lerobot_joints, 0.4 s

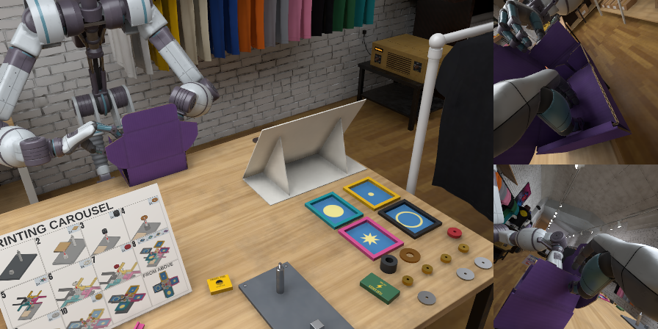R joints 38 40 -20 96 127 -60 -75, 652 -143 160, 14 78 -61, 13 60 79, 29, tips 20 33 153, 30 83 155, 6 84 155. L joints 45 23 -32 104 57 -80 -46, 645 26 24, 17 0 -99, -11 99 -2, 34, tips 21 -30 153, 29 -84 154, 6 -85 154. Torso joints 521. Base. Camera 2092 -443 907, -74 42 -52, 52 85 -4
{"right_j1.pos": 38.3, "right_j2.pos": 40.3, "right_j3.pos": -20.1, "right_j4.pos": 95.8, "right_j5.pos": 127.2, "right_j6.pos": -60.3, "right_j7.pos": -74.9, "right_grip.pos": 25, "right_thumb_x.pos": 20.3, "right_thumb_y.pos": 33.4, "right_thumb_z.pos": 152.8, "right_index_x.pos": 29.8, "right_index_y.pos": 83.0, "right_index_z.pos": 154.7, "right_middle_x.pos": 5.9, "right_middle_y.pos": 83.6, "right_middle_z.pos": 154.6, "left_j1.pos": 45.3, "left_j2.pos": 23.4, "left_j3.pos": -32.2, "left_j4.pos": 103.7, "left_j5.pos": 57.1, "left_j6.pos": -80.2, "left_j7.pos": -45.6, "left_grip.pos": 29, "left_thumb_x.pos": 20.9, "left_thumb_y.pos": -30.3, "left_thumb_z.pos": 152.7, "left_index_x.pos": 29.3, "left_index_y.pos": -84.3, "left_index_z.pos": 153.8, "left_middle_x.pos": 5.9, "left_middle_y.pos": -85.2, "left_middle_z.pos": 154.0, "t1.pos": 520.5, "forward.pos": 0.0, "left.pos": 0.0, "turn_left.pos": 0.0}

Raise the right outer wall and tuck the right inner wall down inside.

{"right_j1.pos": 34.7, "right_j2.pos": 39.0, "right_j3.pos": -20.4, "right_j4.pos": 100.3, "right_j5.pos": 127.6, "right_j6.pos": -57.3, "right_j7.pos": -76.2, "right_grip.pos": 24, "right_thumb_x.pos": 20.9, "right_thumb_y.pos": 33.6, "right_thumb_z.pos": 153.3, "right_index_x.pos": 29.8, "right_index_y.pos": 83.0, "right_index_z.pos": 154.7, "right_middle_x.pos": 5.9, "right_middle_y.pos": 83.9, "right_middle_z.pos": 154.6, "left_j1.pos": 45.3, "left_j2.pos": 23.4, "left_j3.pos": -33.2, "left_j4.pos": 102.7, "left_j5.pos": 55.7, "left_j6.pos": -80.1, "left_j7.pos": -46.0, "left_grip.pos": 24, "left_thumb_x.pos": 21.5, "left_thumb_y.pos": -34.8, "left_thumb_z.pos": 151.9, "left_index_x.pos": 30.0, "left_index_y.pos": -83.5, "left_index_z.pos": 154.0, "left_middle_x.pos": 5.9, "left_middle_y.pos": -85.0, "left_middle_z.pos": 154.0, "t1.pos": 519.1, "forward.pos": -0.1, "left.pos": 0.0, "turn_left.pos": 0.0}
